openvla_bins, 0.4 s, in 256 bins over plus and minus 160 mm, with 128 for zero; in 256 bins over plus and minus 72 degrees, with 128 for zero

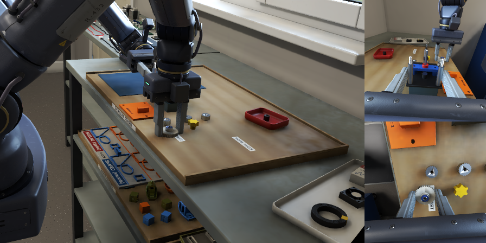R -28 16 935, -8 92 39, 88 -11 45, 39. L -48 -118 1112, 44 50 -75, -89 11 -45, 65. Camera 405, 8 -92 -39

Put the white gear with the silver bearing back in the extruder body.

129 109 123 128 128 128 66 128 128 128 128 128 128 129
